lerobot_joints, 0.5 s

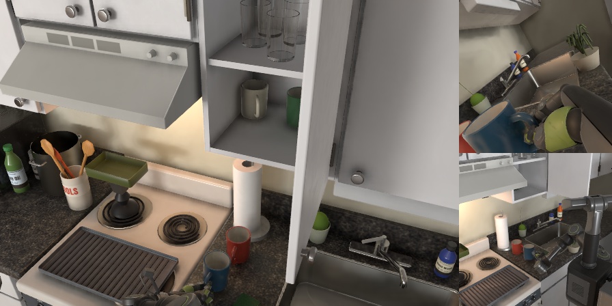R joints 104 34 45 109 28 99 34, 557 -193 82, 94 -10 -31, -11 -99 -1, 0, tips 15 41 113, 26 56 111, 4 57 114, -12 54 112, -28 73 99. Torso joints 842. Camera -169 -565 1069, 77 31 -55, 37 -93 -1
{"j1.pos": 104.4, "j2.pos": 33.8, "j3.pos": 44.5, "j4.pos": 109.4, "j5.pos": 27.7, "j6.pos": 99.4, "j7.pos": 33.7, "grip.pos": 0, "thumb_x.pos": 15.3, "thumb_y.pos": 40.6, "thumb_z.pos": 112.7, "index_x.pos": 25.6, "index_y.pos": 56.4, "index_z.pos": 111.2, "middle_x.pos": 4.1, "middle_y.pos": 57.3, "middle_z.pos": 113.6, "ring_x.pos": -11.6, "ring_y.pos": 54.0, "ring_z.pos": 111.5, "little_x.pos": -27.9, "little_y.pos": 73.3, "little_z.pos": 99.1, "t1.pos": 841.6}

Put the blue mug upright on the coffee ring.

{"j1.pos": 100.1, "j2.pos": 30.9, "j3.pos": 44.1, "j4.pos": 105.7, "j5.pos": 26.6, "j6.pos": 99.3, "j7.pos": 36.6, "grip.pos": 0, "thumb_x.pos": 23.6, "thumb_y.pos": 79.7, "thumb_z.pos": 87.8, "index_x.pos": 21.4, "index_y.pos": 35.5, "index_z.pos": 100.8, "middle_x.pos": 5.4, "middle_y.pos": 46.5, "middle_z.pos": 108.5, "ring_x.pos": -12.1, "ring_y.pos": 47.0, "ring_z.pos": 108.9, "little_x.pos": -27.8, "little_y.pos": 73.3, "little_z.pos": 99.1, "t1.pos": 841.7}
